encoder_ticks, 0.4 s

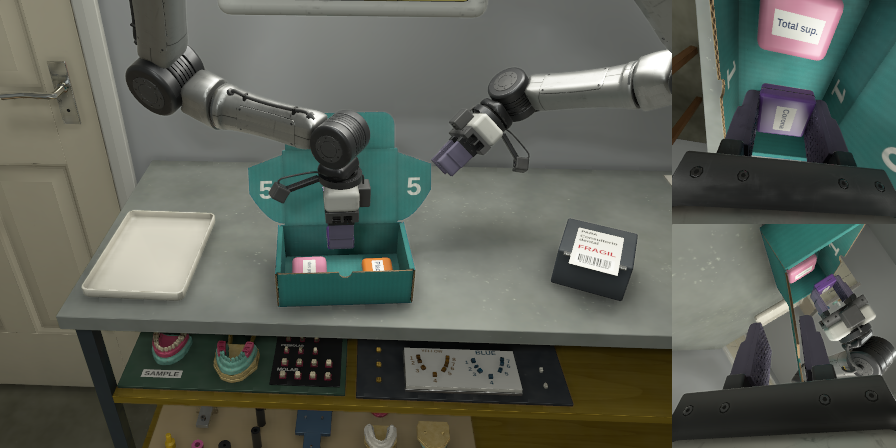R joints 5 50 -53 108 90 -62 -63, 212 -167 163, -40 68 -61, -90 -16 41, 30. L joints 26 17 -115 113 17 -87 31, 64 18 109, 0 0 -100, 99 12 0, 44. Torso joints 725. Base. Camera -780 -22 704, 82 5 -57, 5 -100 0
2100,2613,1440,3276,3073,1340,1330,30,2346,2242,735,3338,2236,1057,2406,44,725,0,0,2048

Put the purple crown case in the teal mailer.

2099,2613,1440,3275,3073,1341,1329,30,2344,2221,736,3309,2243,1067,2393,38,725,0,0,2048
